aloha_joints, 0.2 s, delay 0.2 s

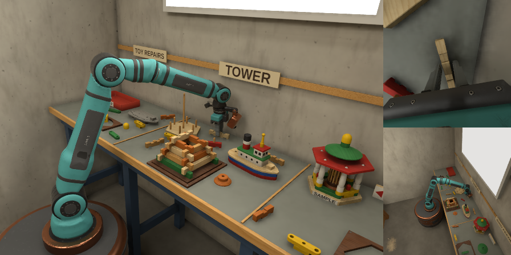R joints -4 16 94 4 64 56, 824 75 25, 10 8 -99, 80 59 13, 26. Base. Camera 155 -1129 636, 36 85 -40, 93 -38 4
[-0.077, 0.283, 1.641, 0.078, 1.109, 0.978, 0.24, 0.000, 0.000, 0.000]

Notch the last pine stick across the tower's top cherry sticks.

[-0.075, 0.281, 1.644, 0.084, 1.101, 0.973, 0.00, 0.000, 0.000, 0.000]
